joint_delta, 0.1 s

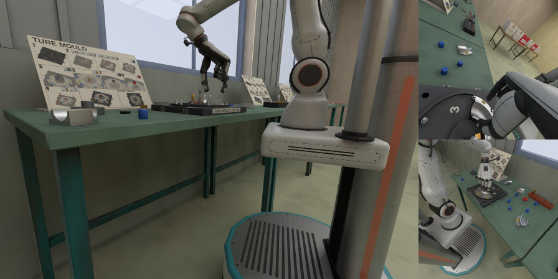R joints 0 5 108 -61 119 105, 432 -94 926, 0 2 -100, -79 -62 -1, 36, tips 22 27 177, 21 105 178, 9 64 89, -14 61 79, -31 60 72. Torso joints 378. Base. Camera 135 793 888, 33 -92 -21, -94 -34 3

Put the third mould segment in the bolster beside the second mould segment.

R474488483451455387515t500489500i500512500m500499509r500497508l501497506
